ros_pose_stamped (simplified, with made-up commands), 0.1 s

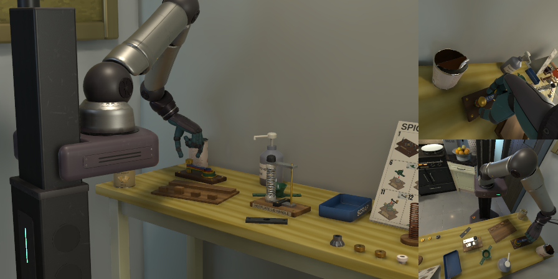R 501 281 846, 0 0 -100, 76 -65 0, 24, tips 16 20 125, 15 73 125, 6 44 74, -10 40 66, -21 39 59. Base. Camera -663 -1308 1281, 60 77 -19, 79 -62 0
pose: {position: {x: 0.5009, y: 0.2815, z: 0.8461}, orientation: {x: -0.907, y: -0.421, z: 0.000, w: 0.001}}
gripper: {position: 0.0238}
thumb: {thumb_x: 0.0155, thumb_y: 0.0199, thumb_z: 0.1247}
index: {index_x: 0.0151, index_y: 0.0735, index_z: 0.1252}
middle: {middle_x: 0.0065, middle_y: 0.0439, middle_z: 0.0743}
ring: {ring_x: -0.0099, ring_y: 0.0403, ring_z: 0.0656}
little: {little_x: -0.0215, little_y: 0.0391, little_z: 0.0593}
base: {forward: 0.0000, left: 0.0000, turn_left: 0.000}

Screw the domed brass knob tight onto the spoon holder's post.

pose: {position: {x: 0.5006, y: 0.2859, z: 0.8422}, orientation: {x: -0.889, y: -0.458, z: -0.002, w: 0.005}}
gripper: {position: 0.0234}
thumb: {thumb_x: 0.0155, thumb_y: 0.0202, thumb_z: 0.1246}
index: {index_x: 0.0150, index_y: 0.0734, index_z: 0.1260}
middle: {middle_x: 0.0065, middle_y: 0.0440, middle_z: 0.0745}
ring: {ring_x: -0.0099, ring_y: 0.0403, ring_z: 0.0649}
little: {little_x: -0.0208, little_y: 0.0391, little_z: 0.0585}
base: {forward: -0.0001, left: -0.0001, turn_left: 0.000}
